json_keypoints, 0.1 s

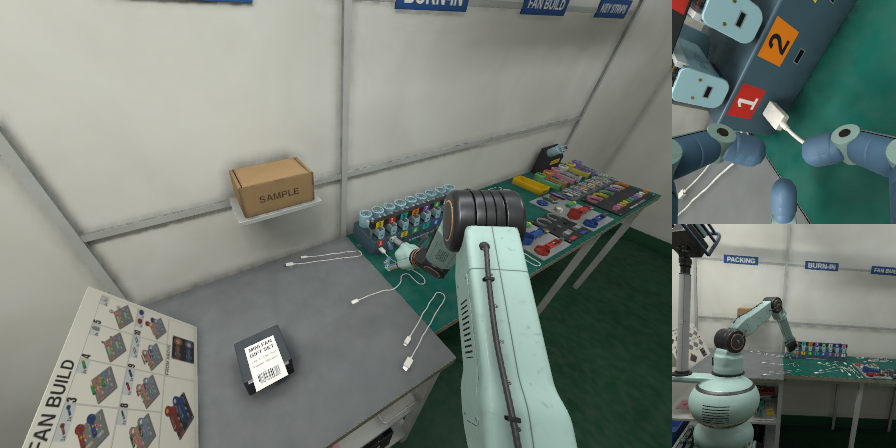R 591 -354 60, 82 -6 -58, -58 -1 -82, 28, tips 0 -22 132, 19 11 133, -19 11 133. Base. Camera 50 169 731, 71 -38 -59, -47 -88 0
{"arm": {"points": [493.4, -347.1, 128.6, 605.2, -353.5, 79.2, 577.6, -354.0, 39.9], "thumb": [0.0, -22.1, 132.3], "index": [18.9, 10.9, 132.5], "middle": [-19.1, 10.9, 132.7]}, "base": [0.0, 0.0, 0.000]}

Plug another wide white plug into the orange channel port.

{"arm": {"points": [481.3, -335.1, 145.9, 587.6, -354.5, 88.3, 558.4, -344.8, 51.3], "index": [19.2, 11.3, 132.3], "middle": [-19.4, 10.9, 132.4]}, "base": [0.1, 0.0, 0.000]}
